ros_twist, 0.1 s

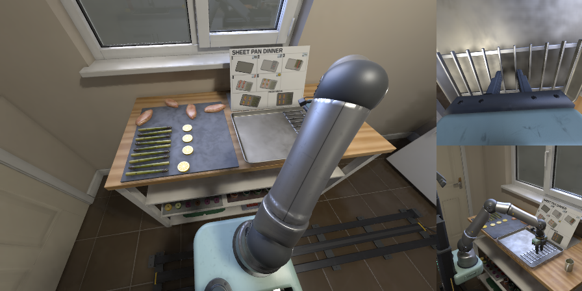R 461 -363 25, 0 0 -100, 100 0 0, 33. Base. Head -8 51. Camera 8 139 518, 63 -9 -77, -15 -99 0

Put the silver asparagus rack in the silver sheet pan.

twist: {linear: {x: 0.008, y: -0.011, z: -0.021}, angular: {x: 0.00, y: 0.00, z: 0.00}}
gripper: {position: 0.026}
cmd_vel: {linear: {x: 0.000, y: 0.000}, angular: {z: 0.00}}
head: {pan: 0.00, tilt: 0.00}
